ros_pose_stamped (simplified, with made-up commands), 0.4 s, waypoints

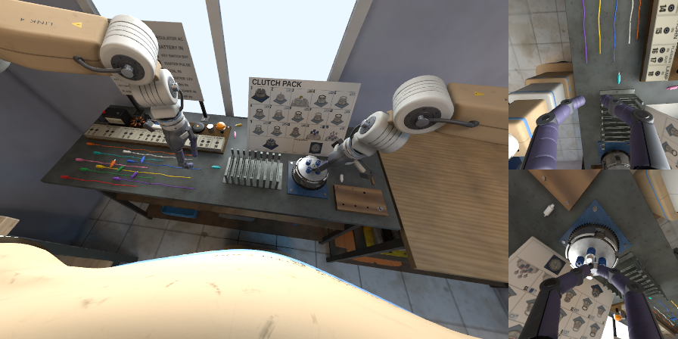R 434 -175 951, 27 16 -95, -69 72 -8, 7, tips 0 -11 145, 0 12 146. L 372 248 992, 0 0 -100, 100 0 0, 23, tips 0 20 146, 0 -20 147. Base. Head 8 57. Camera 87 9 1425, 53 8 -84, 14 -99 0
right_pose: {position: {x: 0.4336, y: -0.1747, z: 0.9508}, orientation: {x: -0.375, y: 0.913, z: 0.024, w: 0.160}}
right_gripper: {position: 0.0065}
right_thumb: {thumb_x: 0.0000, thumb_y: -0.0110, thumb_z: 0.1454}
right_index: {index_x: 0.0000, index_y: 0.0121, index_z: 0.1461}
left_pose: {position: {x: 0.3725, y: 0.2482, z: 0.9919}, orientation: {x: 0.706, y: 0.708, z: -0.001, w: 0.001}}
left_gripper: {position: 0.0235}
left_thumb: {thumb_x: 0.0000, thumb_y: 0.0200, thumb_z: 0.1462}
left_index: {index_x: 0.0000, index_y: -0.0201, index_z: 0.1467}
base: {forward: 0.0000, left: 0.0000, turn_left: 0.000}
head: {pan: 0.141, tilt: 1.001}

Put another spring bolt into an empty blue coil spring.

right_pose: {position: {x: 0.4413, y: -0.1441, z: 0.9482}, orientation: {x: -0.158, y: 0.959, z: 0.037, w: 0.231}}
right_gripper: {position: 0.0000}
right_thumb: {thumb_x: 0.0000, thumb_y: 0.0006, thumb_z: 0.1399}
right_index: {index_x: 0.0000, index_y: -0.0063, index_z: 0.1374}
left_pose: {position: {x: 0.3727, y: 0.2492, z: 0.9915}, orientation: {x: 0.706, y: 0.708, z: -0.001, w: 0.000}}
left_thumb: {thumb_x: 0.0000, thumb_y: 0.0201, thumb_z: 0.1463}
left_index: {index_x: 0.0000, index_y: -0.0202, index_z: 0.1467}
